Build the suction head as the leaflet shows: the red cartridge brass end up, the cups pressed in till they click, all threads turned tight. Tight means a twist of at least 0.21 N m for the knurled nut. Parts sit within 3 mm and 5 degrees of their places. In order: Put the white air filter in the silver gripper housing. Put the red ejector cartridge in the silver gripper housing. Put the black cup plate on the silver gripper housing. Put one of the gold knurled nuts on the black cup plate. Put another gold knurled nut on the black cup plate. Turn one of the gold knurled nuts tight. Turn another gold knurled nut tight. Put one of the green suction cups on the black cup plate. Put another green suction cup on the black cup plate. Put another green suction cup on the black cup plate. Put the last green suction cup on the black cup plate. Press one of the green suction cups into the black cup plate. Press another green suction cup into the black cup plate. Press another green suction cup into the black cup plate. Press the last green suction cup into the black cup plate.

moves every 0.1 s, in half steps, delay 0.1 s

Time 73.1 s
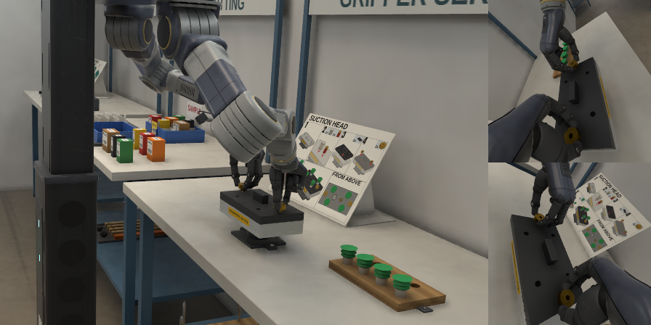C512 R527596595500600501541499591021t513527624i524562625m507564626r490543556l478542551e500538494 L506596638500600500429500570020t516472624i524438625m506436625r490457556l478459551e437530714

R497502500497568500500e467554535 L501504507501566499500
R497502500499574501500e495544542 L501504507501574501500
R496502501499584501500e517546557 L501504507500584500500
R497502503499590501500e516556577 L503504506500590500500
R497500503499590501500 L503504506500590500500
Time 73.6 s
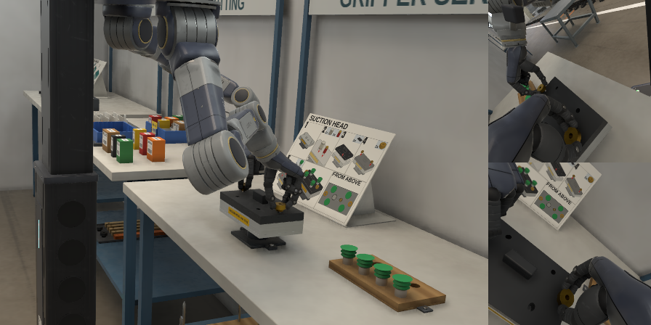C512 R528596594500600501586500550021t515527624i524563626m507564626r490543556l478542551e492555505 L505596638500600501482499598021t516472624i524438625m506436625r490457556l478459551e452522713

R496500501499562501500e458562582 L503502503499564499500
R494502500497526500500e457534542 L503502503499526499500
Re462518521 L503502500501506499500
Re463514515
Re465512513
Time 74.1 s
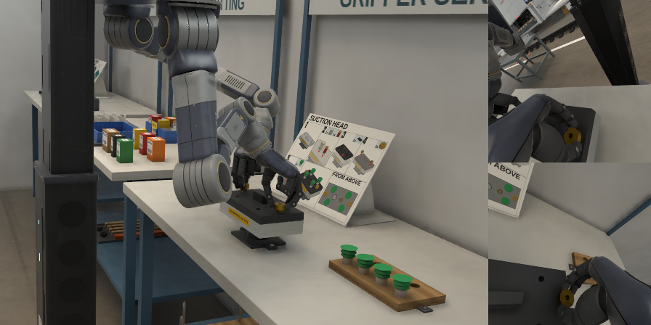C512 R528596595501600500600499497021t515527624i524562625m507564626r490543556l478542551e484567521 L505596638500600499536501593021t516472624i524438625m506436625r490457556l478459551e462523708

R496502501501500501500t502508498i499495498m500495498 L503504500500502500500t498493498i500503499m500506498
R496500501501506501500t500501500i500499500m500499500 L504504502500508500500t500499500i500501500m500501500
R496502501499506501500t500499500i500501500m500501500 Lt500501500i500498500m500499500
R496502501499496501500t500497500i500503500m500502500 L501502501501498499500t500503500i500497500m500497500
R496502501499474501500t500496500i500504500m500503500e532478460 L500502500501474499500t499504500i499497500m500497500
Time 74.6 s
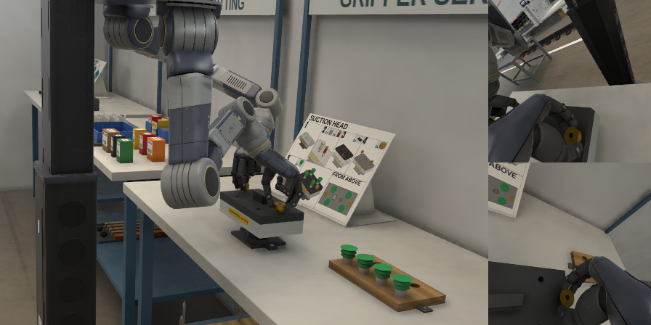C512 R528596595500600501600500494024t515526624i524564626m507565626r490543556l478542551e479569524 L506596639500600500539500592023t517473625i524436626m506434626r490457556l478459551e463523707

R497500500500440500500t500493500i500509500m500508500r500499502l500499501 L500502500501440499500t499507500i500492500m500494500r500501502l500501501
R499498499500418500500t500497500i500507500m500508499r500497503l500498504 L499500499499420499500t499504500i499491500m500493500r500502504l500501503e433498534
R497498497500418500500m500504499r500498506l501497504 L496498498499418499500i500493499m500496499r500503505
R496498498503422500500r500500504l501499505 L496498498500422500500i500498500r500501506l501501505
R497500500503424500500r500500503 L497498500500426500500i500501500m500501500
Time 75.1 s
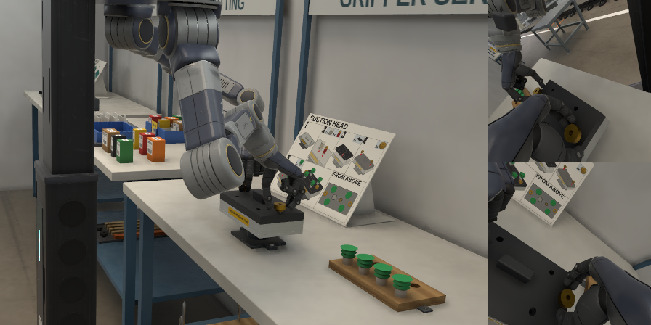C512 R528596595500600499588500547038t514520624i524573626m507574625r490540560l478540554e490555505 L506597639500600501486499599039t515479625i524426625m506426625r490459559l478460553e450522714

R499500499501428501500r500500502l500500503 L497498500500430500500r500500504l500500503e460508510
R499498499501432501500r500500502e572404472 L497500497499434499500l500500502
R499498499501436499500r500500502l500500502 L497500497499436499500r500500502l500500502e447566486
R500498500501450499500r500500502 L499498499500446500500
R500498500503464500500r500500502l501500501 L501498501501462499500r500500501
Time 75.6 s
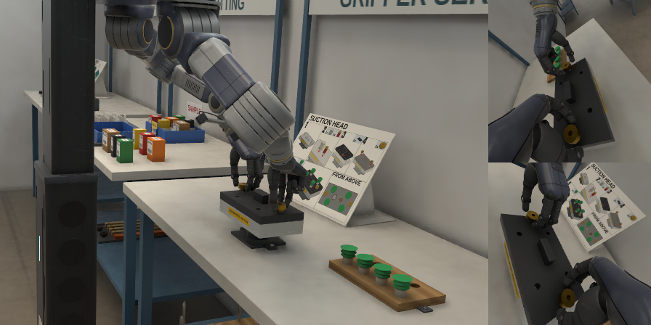C512 R527596595500600499539500592037t515521624i524573626m507573625r490541564l478539558e510528494 L505597638500600500428500570038t515480625i524427625m506427625r490460565l478460558e438528715

R497500500501470501500 L500500503501470499500
R499500499500472500500 L499498501501472499500l501501501
R499500499500474500500 L497500500500474500500
R494500500501474501500e563410557 L497500500500474500500
R500500500500474500500e548422556 L497500500501472499500
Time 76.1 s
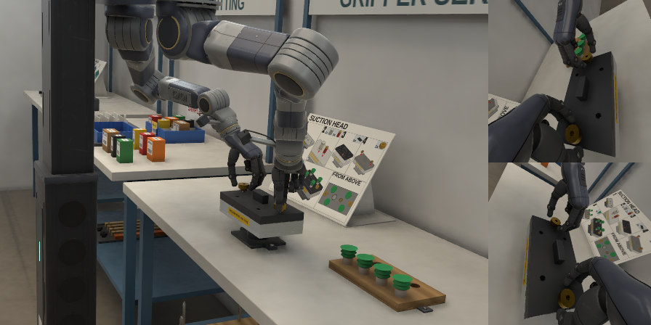C512 R527596595500600500510500600037t515521624i524573626m507573625r490541566l479539559e526507501 L506596639500600500410500544038t515480625i524427625m506427625r490460566l479461560e429542708

R504500499499474499500e505500506 L497500500500472500500
R499500499500464500500e474560472 L499500499500464500500e490540463
R493496498501452501500e470578473 L497498497501454499500
R494496500501448499500 L497498497500450500500
R496498501501448499500t500501500i500497500m500498500 L497500500501448501500t500498500i500502500m500502500
